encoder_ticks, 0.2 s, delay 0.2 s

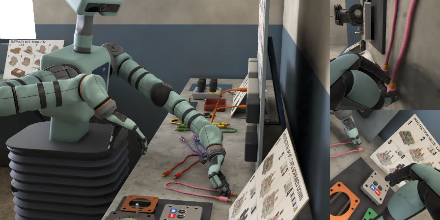R joints -49 79 62 144 96 -74 59, 319 -387 204, 0 0 -100, 100 0 0, 81, tips 13 -10 103, 18 89 104, 3 90 105. L joints 81 -8 -68 23 -71 31 66, 593 -222 13, 58 -28 -77, 30 95 -12, 8, tips 12 -29 104, 18 -51 105, 3 -48 105. Torso joints 211. Base. Camera 654 -1527 659, -18 94 -28, 98 19 -2
1494,2952,2756,3682,3137,1206,2716,81,13,-10,103,18,89,104,3,90,105,2970,1957,1269,2313,1238,2396,2795,8,12,-29,104,18,-51,105,3,-48,105,211,0,0,2048

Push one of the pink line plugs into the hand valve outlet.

1494,2953,2756,3682,3137,1205,2717,81,13,-10,103,18,89,104,3,90,105,2978,1988,1236,2375,1217,2378,2873,0,14,-40,100,17,-43,102,3,-44,103,211,0,0,2048
